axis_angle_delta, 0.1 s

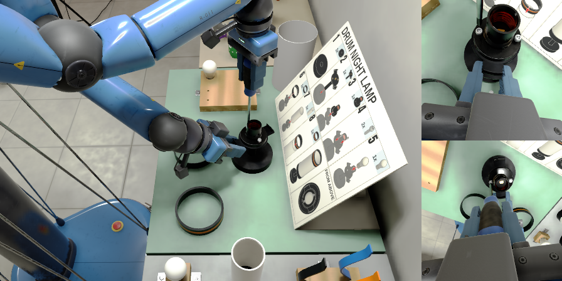R 584 118 1057, 2 0 -100, 58 -81 1, 30. L 550 69 881, 61 36 -71, 51 -86 0, 28. Base. Camera 525 -444 1554, -4 62 -78, 100 1 -5

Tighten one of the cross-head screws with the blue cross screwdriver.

right position: 0.0 0.0 0.0; rotation: 0.00 0.00 1.00 29.0; gripper: 2.0
left position: 0.0 0.0 0.0; rotation: -0.60 -0.49 0.62 0.1; gripper: 0.0
base: 0.0 0.0 0.0
